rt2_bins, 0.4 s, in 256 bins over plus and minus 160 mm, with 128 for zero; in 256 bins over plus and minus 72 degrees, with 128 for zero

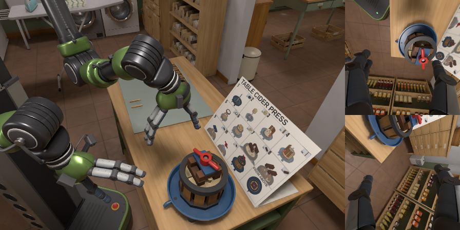R 458 -171 295, 76 10 -64, 63 9 77, 126, tips 0 -75 146, 12 74 147, -12 74 147. L 539 18 319, 4 -12 -99, 80 61 -4, 126, tips 0 75 145, 12 -74 146, -12 -74 147. Base. Camera 639 -407 773, -18 72 -67, 97 25 1

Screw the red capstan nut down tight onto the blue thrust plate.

1 128 128 128 128 128 128 0 128 128 128 128 128 128 128 128 128 128 128 128 128 128 128 0 128 128 128 128 128 128 128 128 128 128 128 128
